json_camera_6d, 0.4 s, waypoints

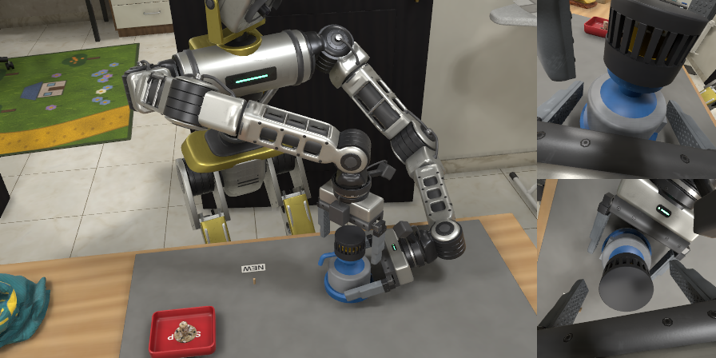R 156 122 1096, 6 81 58, 73 36 -58, 110. L 154 187 1143, -93 33 15, -8 -58 81, 110. Base. Camera 866, -6 -81 -58
{"right": {"position": [0.156, 0.122, 1.096], "rotation": [0.681, -0.460, 0.570, 0.729, 0.357, -0.583], "gripper": 0.110}, "left": {"position": [0.154, 0.187, 1.143], "rotation": [-0.356, -0.748, -0.561, -0.075, -0.575, 0.815], "gripper": 0.110}, "base": [0.000, 0.000, 0.000]}

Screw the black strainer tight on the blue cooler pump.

{"right": {"position": [0.154, 0.102, 1.082], "rotation": [0.682, -0.459, 0.570, 0.729, 0.357, -0.584], "gripper": 0.110}, "left": {"position": [0.173, 0.180, 1.140], "rotation": [-0.355, -0.748, -0.561, -0.079, -0.574, 0.815], "gripper": 0.110}, "base": [0.000, 0.000, 0.000]}
